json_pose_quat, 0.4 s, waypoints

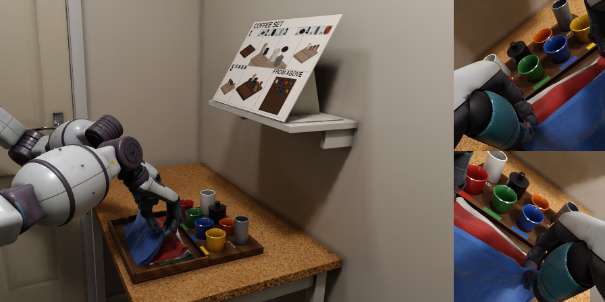R 569 -388 91, -7 1 -100, 100 -7 -7, 0, tips 24 63 147, 30 82 154, 6 78 154. L 598 -209 95, -7 0 -100, -97 23 7, 0, tips 17 -58 151, 29 -73 155, 6 -83 153. Base. Camera 190 -1264 570, 55 80 -26, 83 -56 4
{"right": {"position": [0.569, -0.388, 0.091], "rotation": [0.030, -0.730, -0.683, 0.022], "gripper": 0.000, "thumb": [0.024, 0.063, 0.147], "index": [0.030, 0.082, 0.154], "middle": [0.006, 0.078, 0.154]}, "left": {"position": [0.598, -0.209, 0.095], "rotation": [0.026, 0.618, -0.785, -0.022], "gripper": 0.000, "thumb": [0.017, -0.058, 0.151], "index": [0.029, -0.073, 0.155], "middle": [0.006, -0.083, 0.153]}, "base": [0.000, 0.000, 0.000]}

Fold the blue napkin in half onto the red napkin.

{"right": {"position": [0.590, -0.390, 0.081], "rotation": [0.033, -0.729, -0.683, 0.025], "thumb": [0.024, 0.074, 0.142], "index": [0.030, 0.066, 0.149], "middle": [0.006, 0.072, 0.151]}, "left": {"position": [0.618, -0.211, 0.085], "rotation": [0.027, 0.618, -0.785, -0.028], "thumb": [0.025, -0.083, 0.140], "index": [0.029, -0.051, 0.147], "middle": [0.006, -0.079, 0.152]}}
